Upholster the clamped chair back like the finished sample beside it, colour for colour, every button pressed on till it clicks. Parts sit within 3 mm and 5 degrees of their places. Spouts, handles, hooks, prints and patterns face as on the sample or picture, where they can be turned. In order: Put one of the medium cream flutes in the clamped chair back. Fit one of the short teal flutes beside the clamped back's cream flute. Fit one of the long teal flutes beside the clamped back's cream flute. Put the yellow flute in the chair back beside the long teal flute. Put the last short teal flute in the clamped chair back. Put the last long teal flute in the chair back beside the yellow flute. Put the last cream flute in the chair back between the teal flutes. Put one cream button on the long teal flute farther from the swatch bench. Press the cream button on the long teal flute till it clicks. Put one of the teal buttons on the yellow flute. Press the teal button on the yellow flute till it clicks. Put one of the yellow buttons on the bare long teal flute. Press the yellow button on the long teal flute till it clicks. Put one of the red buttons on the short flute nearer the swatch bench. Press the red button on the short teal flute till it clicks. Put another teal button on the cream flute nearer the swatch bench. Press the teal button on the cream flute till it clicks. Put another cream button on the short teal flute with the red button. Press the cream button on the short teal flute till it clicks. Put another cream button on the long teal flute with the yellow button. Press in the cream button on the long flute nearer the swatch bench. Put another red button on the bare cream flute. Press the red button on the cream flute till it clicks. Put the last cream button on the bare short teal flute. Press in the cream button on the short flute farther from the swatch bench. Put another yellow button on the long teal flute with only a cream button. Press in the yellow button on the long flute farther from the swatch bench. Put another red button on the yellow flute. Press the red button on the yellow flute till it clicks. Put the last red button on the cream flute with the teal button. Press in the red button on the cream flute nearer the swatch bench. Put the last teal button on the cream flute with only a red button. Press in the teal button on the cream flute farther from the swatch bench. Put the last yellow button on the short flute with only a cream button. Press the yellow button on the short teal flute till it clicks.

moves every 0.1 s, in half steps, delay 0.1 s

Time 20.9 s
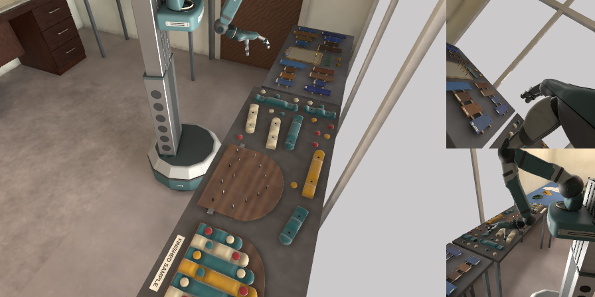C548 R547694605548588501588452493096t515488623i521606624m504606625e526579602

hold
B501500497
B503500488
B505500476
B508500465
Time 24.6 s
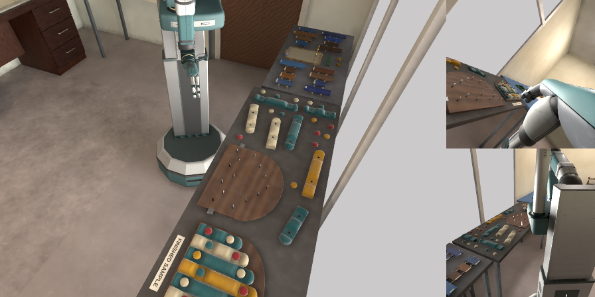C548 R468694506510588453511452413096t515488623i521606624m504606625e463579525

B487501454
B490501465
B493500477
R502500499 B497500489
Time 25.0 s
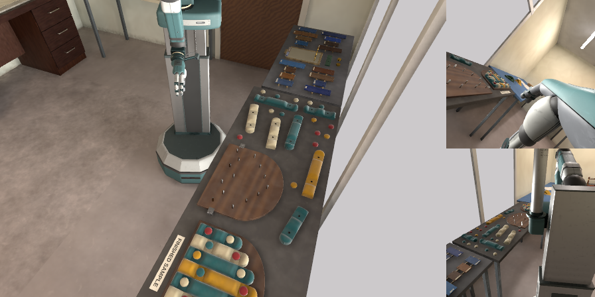C548 R453694509504588452499452412096t515488623i521606624m504606625e449579529

hold
hold
hold
hold
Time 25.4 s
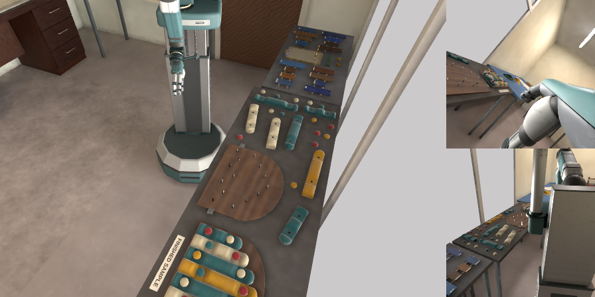C548 R452694509504588452498452412096t515488623i521606624m504606625e448579530

R515504503501494502500t500508501i500493501m500492500 B500500500
R537512504503486505500t500512501i500488501m500488500
R567520508506476510500t500513501i500486501m500488500
R592526512505466513500t500512500i500489500m500488500
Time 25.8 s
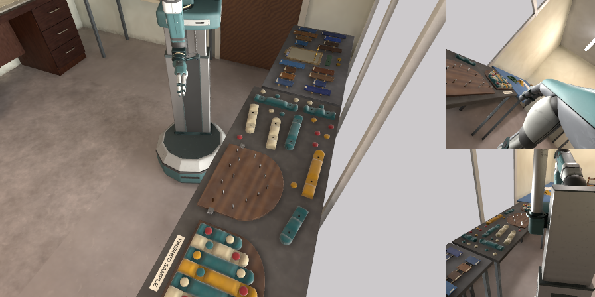C548 R458696510504589454506454412084t515497624i521596626m504597625e451579530

R607532517504460516500t500512500i500489500m500488500
R613536520506456519500t500505500i500498500m500499500
R617538523506454519500t501516499i500490499m500495499
R619540526506454519500t500504500i500497500m500498500
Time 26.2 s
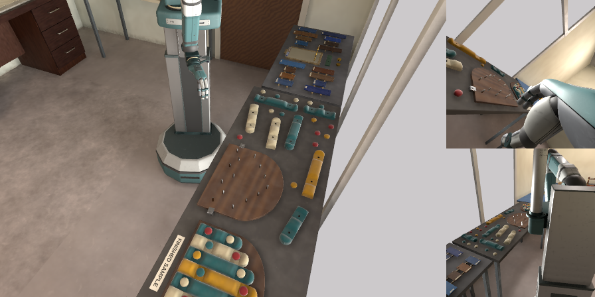C548 R480704514506591459538460417063t515509624i521586626m504588625e469582532

R618544529505454520500t501514498i500490499m500492499
R616546530502454524500t499495500i500502500m500498500
R615548531501452525500
R615550531501454525500
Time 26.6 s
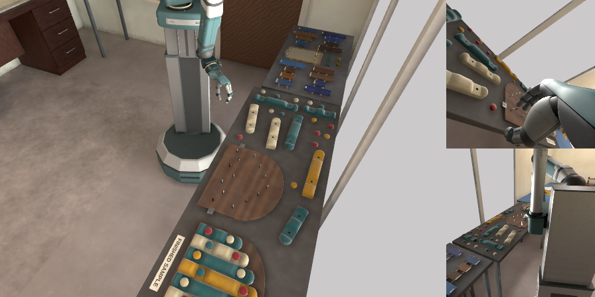C548 R505714520503593463570472435049t515517624i521580625m504582625e488585539

R614554529501454525500
R613556528499456526500
R604554525498458524500
R591548522497462523500
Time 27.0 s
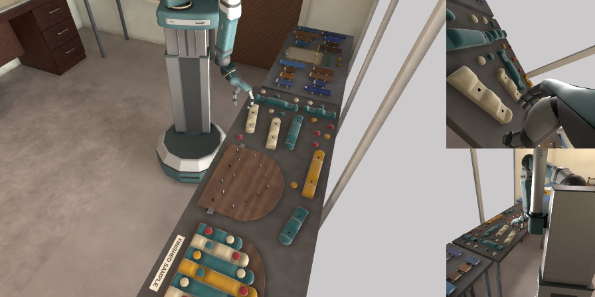C548 R528726525497592462592488463056t515511624i521582625m504583625e503590549

R569536516497472515500
R544524512499482510500
R523510508
hold
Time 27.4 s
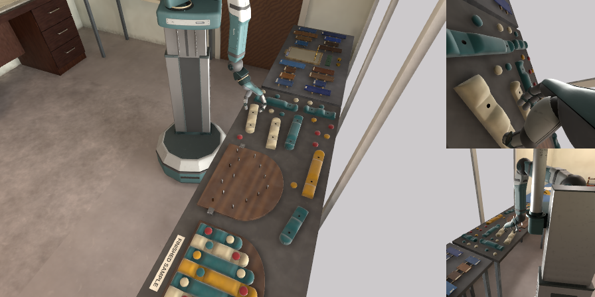C548 R541733527493591459598499481057t515511624i521582625m504583625e510595554

R501500502
R500500500500500500500
hold
R498502501
R498516501
R497532499
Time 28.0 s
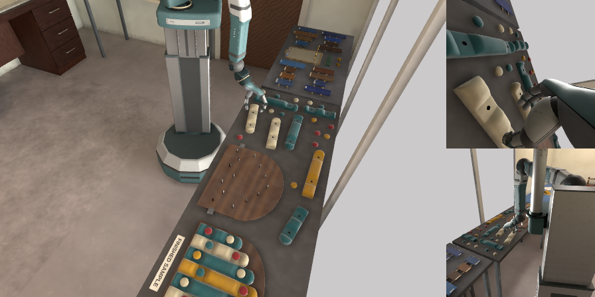C548 R541733528494591459598498481057t515511624i521582625m504583625e511596555

R497544499
R497548499
R499542498
R500530500t500506500i500494500m500494500
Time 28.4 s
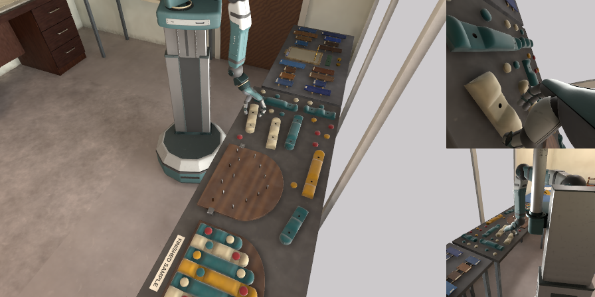C548 R541742527493591459598499481057t515511624i521582625m504583625e512605554

R498518501t500512500i500488500m500488500
Rt500512500i500488500m500489500
R500502500t500503500i500497500m500497500
R500504500t501505499i500498499m500502499
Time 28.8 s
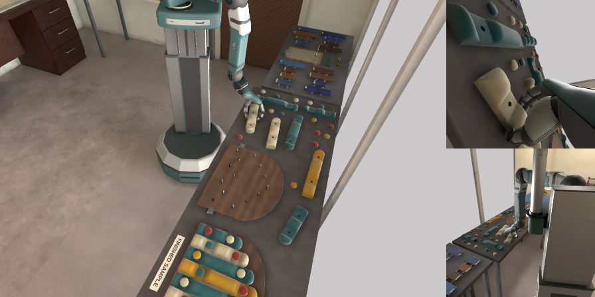C548 R541746527493591459598498481042t515518625i521575626m504574625e512609554

R500502500t502513498i500494499m500500499
Rt502518496i500491498m500497499
R500500500t502516497
Rt502518497i500487498m500493499
hold
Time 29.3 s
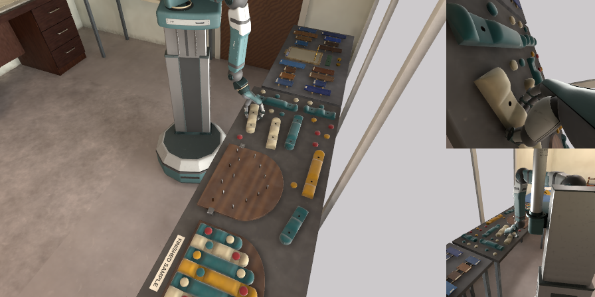C548 R541746527494591459598498481041t515520624i521575625m504575625e512609554

hold
R498486501t501518496
R498468501t501515497i499489498m500495499
R499442503t501512497i499491498m500496499
R500426512498496501500t501512498
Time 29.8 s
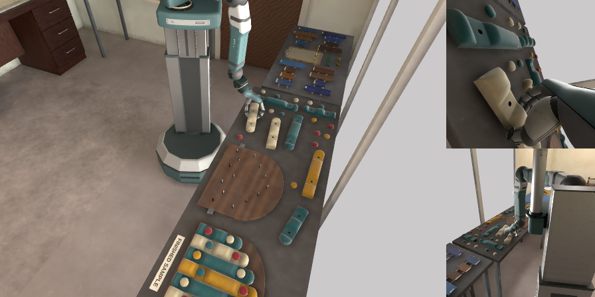C548 R541743528493591459598498481040t515519624i521575625m504574625e512606554

R499442551498490501500t501515497i500490498
R499470591500482500500t501517497i500489498m500495499
R499488611500478500500t501519497i500488498
R500496617500476500500
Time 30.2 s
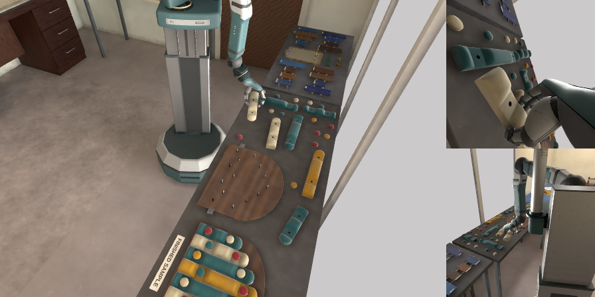C548 R541731538496591458599498488041t515519624i521574625m504574625e514594560

R500500620500474500500
R500502620500472500500t501518496i499487497
R501502622500470500500
R499500623500468500500
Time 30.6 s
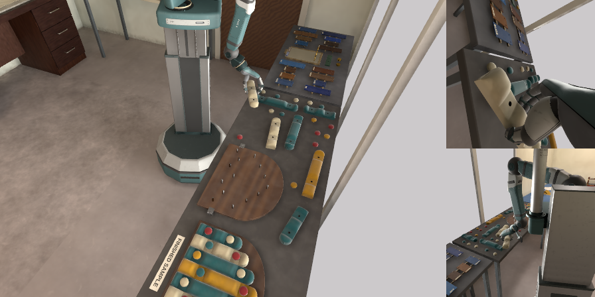C548 R541731563505591458600498508040t515519624i521575625m504575625e522595574

R496500622500468500500
R493500621502466499500
R495502611500468500500
R495502600501472502500
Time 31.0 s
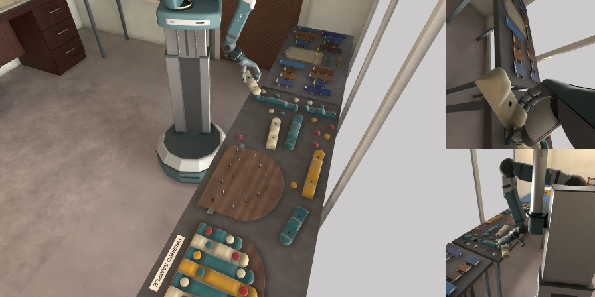C548 R540731589515591461595498532040t514519624i521574625m504575625e528596593

R496500574503480501500
R496498549502486499500
R498500524
hold
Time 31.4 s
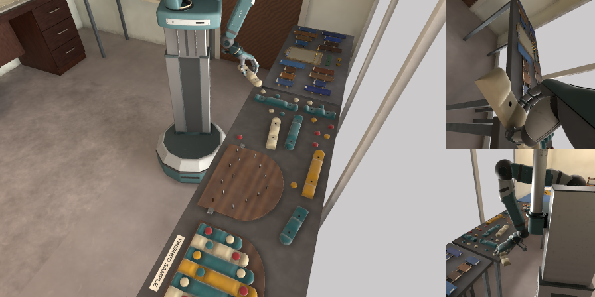C548 R539731605521591464588498547040t514519624i521574625m504575625e530597607

hold
hold
B502500498
B509500494
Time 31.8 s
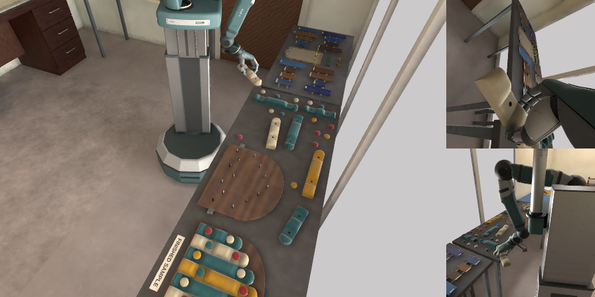C548 R539731606521591464588498548040t514519624i521574625m504575625e530597608

B520500487
B531499481
B540499475
B548499471
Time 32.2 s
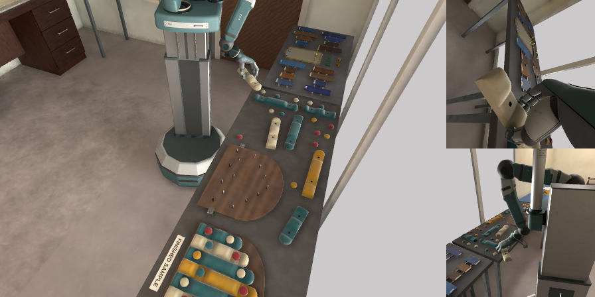C548 R538731592520591463590498544040t514519624i521574625m504575625e529597597

B555498466
B561498461
B565498460
B567498459
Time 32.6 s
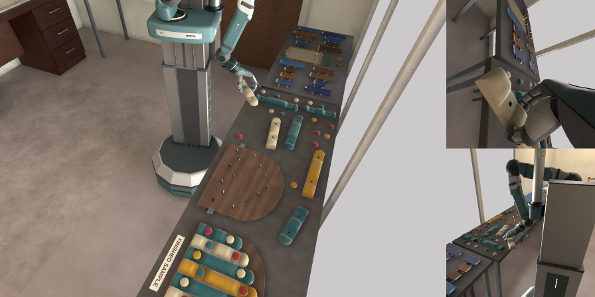C548 R533731557516591461594498534040t514519624i521574625m504575625e524597566

B567497457
B566497458
B564497461
B559498465
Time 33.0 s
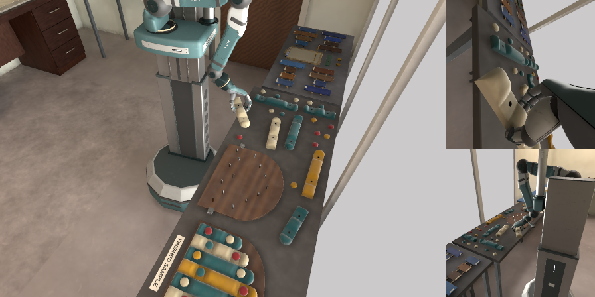C548 R522731518511591460598498521040t514519624i521574625m504575625e514597527

B553498468
B545499472
B537499477
B527499483
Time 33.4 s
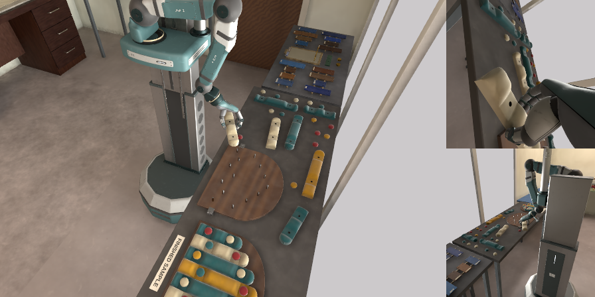C548 R510731489507591459599498512040t514519624i521574625m504575625e503597497

B517499489
B507500497
B505500504
B510500512
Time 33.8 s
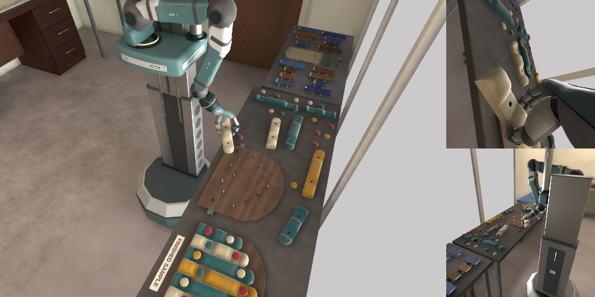C548 R506731481506591459600498510040t514519624i521574625m504575625e498597487

B518500521
R498500497 B526500531
B534501541
B541501550
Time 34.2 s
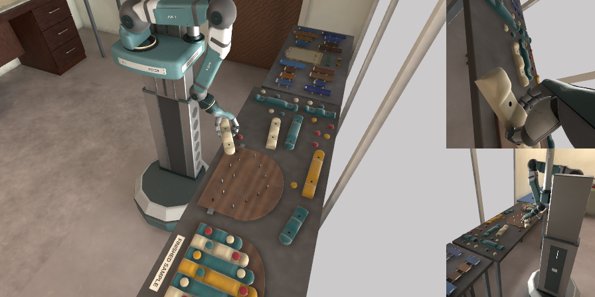C548 R506731479509591459599498516040t514519624i521574625m504575625e498597484

B547502556
B552503563
R500500500500498500500 B557504569
B561504573
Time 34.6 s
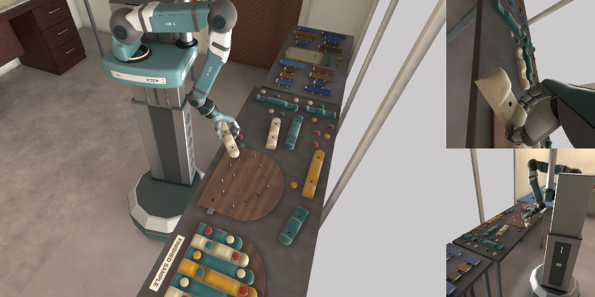C548 R507731473516591461594498533040t514519624i521574625m504575625e498597478

B565505576
R500498500 B568505580
B569506581
B570506581
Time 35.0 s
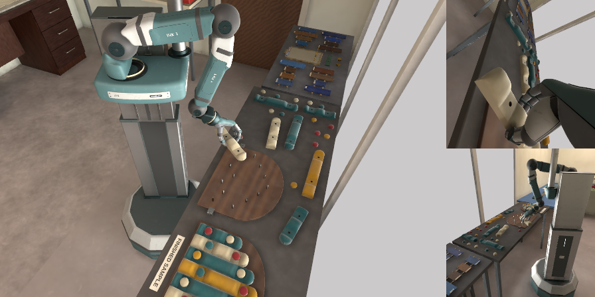C548 R510731466524591466584498555040t514519624i521574625m504575625e500597469

B570506580
B570506578
B567505577
B564505573
